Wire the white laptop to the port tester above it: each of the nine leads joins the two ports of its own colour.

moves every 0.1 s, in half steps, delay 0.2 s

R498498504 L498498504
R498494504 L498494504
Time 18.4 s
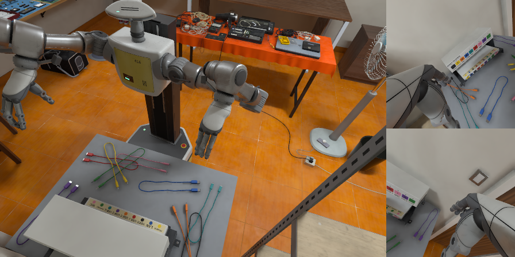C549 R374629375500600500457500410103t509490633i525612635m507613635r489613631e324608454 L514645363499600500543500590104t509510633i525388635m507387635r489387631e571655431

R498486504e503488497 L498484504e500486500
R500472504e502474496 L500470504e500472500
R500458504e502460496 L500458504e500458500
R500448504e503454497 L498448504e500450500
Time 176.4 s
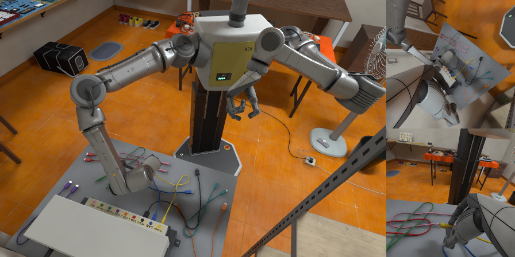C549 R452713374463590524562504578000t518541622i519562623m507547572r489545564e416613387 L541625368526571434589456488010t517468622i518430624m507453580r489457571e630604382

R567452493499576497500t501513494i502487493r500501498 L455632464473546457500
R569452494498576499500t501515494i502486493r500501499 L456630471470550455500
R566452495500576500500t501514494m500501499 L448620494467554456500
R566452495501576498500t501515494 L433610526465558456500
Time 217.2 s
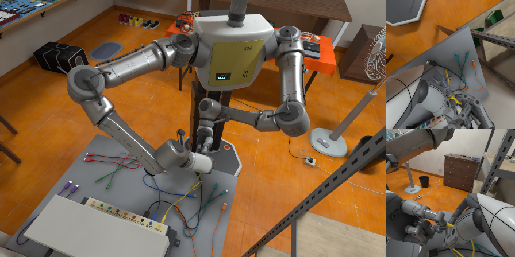C549 R515690367508590544596505472000t518540622i519561624m507548568r489546561e419605384 L515688370479500402500400500000t518460621i520439623m507452568r489453560e592634382

Rt501516494
Rt501516494 Lt500500499i500499499
Rt501516494 Lt500501500i500499500
Rt501515494 Lt499505500i499495500m500500501r500500501
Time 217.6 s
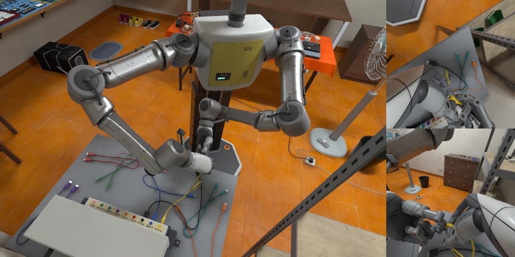C549 R515690367508590544596505472000t518541622i519561624m507548568r489546560e419605384 L515688370479500402500400500001t518462622i520438624m507452568r489453560e592634382

Rt501515494 Lt498510500i498491500m500501506r500502505
Rt501515494 Lt498510500i498490500r500501505
Rt501515494 Lt499505500m500500507r500501506
Rt501515494 Lm500500506r500501505
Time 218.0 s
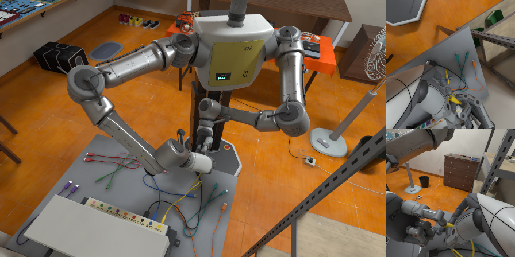C549 R515690367508590544596505472000t518541622i519561624m507548568r489546560e419605384 L515688370479500402500400500012t516470622i519431624m507453572r489454563e592634382

Rt501515494 Lm500500505r500502505
Rt501515494
Rt501515494 Lr500501502
Rt501515494 L504498506i499500500m500500501
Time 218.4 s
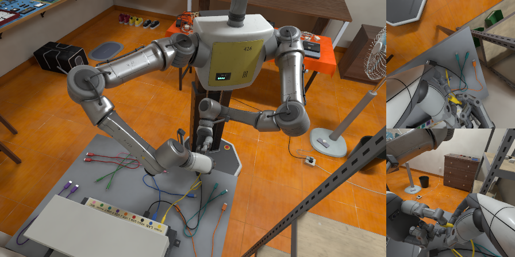C549 R515690367508590544596505472000t518541622i519561624m507548568r489546560e419605384 L515688370479500402500400500017t516473622i518426624m507453579r489456570e592634382

Rt501515494 L505498513
Rt501515494 L508498526
Rt501515494 L509498542
R499496497500494500500t501515494 L508498541
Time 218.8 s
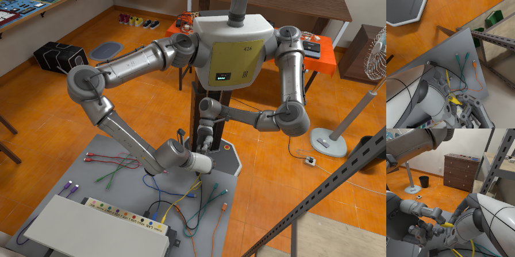C549 R515690367508590544596505472000t518541622i519561624m507548568r489546560e419605384 L515688372479500402500400500017t516472622i517426624m507453580r489457571e592634382

R493496490500482500500t501515494 L504498524
R488496479500464500500t501515494 L503500508500500500500
R479496468500444500500t501515494
R474494462500432500500t501515494
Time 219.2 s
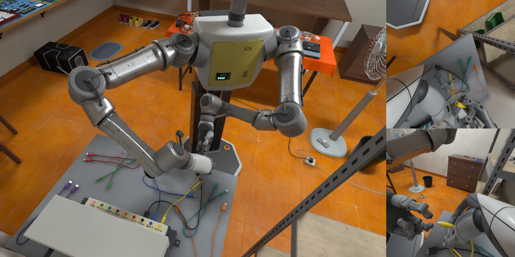C549 R514689366504590544598505480000t518541622i519561624m507548568r489546560e420605383 L516688378479500402500400500017t516472622i517426624m507453580r489457571e590636383

R473494459498426499500t501515494
R470494460498424499500t501515494
R470494460499422502500t501515494
R470494460499422502500t501515494
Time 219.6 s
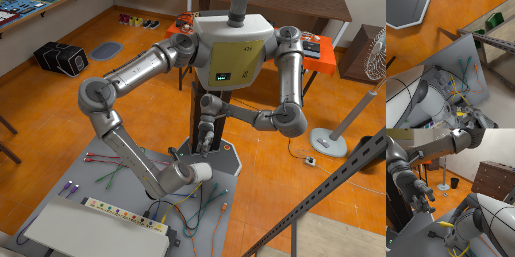C549 R508689357485590541596504527000t518541622i519561624m507548568r489546560e429609375 L516688378479500402500400500017t516472622i517426624m507453580r489457571e590636383

R469494462499424502500t501515494
R469492462499424502500t501515494
R467492463499422502500t501515494e572488467
R467494463497422501500t501515494
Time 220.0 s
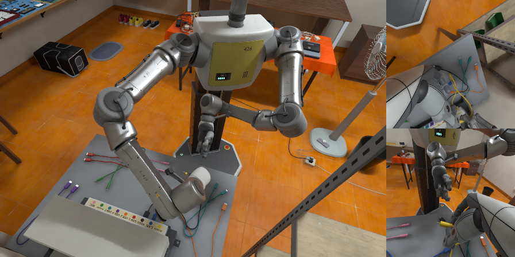C549 R500688348467590527569503573000t518541622i519561624m507548568r489546560e442611366 L516688378479500402500400500017t516472622i517426624m507453580r489457571e590636383

R467494463497424501500t501515494
R464494464499424502500t501515494
R464492464499422502500t501515494
R464492464500422500500t501515494
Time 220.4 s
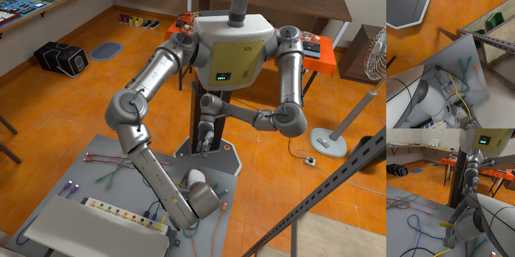C549 R493687339459591506522504598000t518541622i519561624m507548568r489546560e454608361 L516688378479500402500400500017t516472622i517426624m507453580r489457571e590636383

R464494464500424500500t501515494
R462494463499424502500t501515494
R460494462499422502500t501515494
R461492460500422500500t501515494
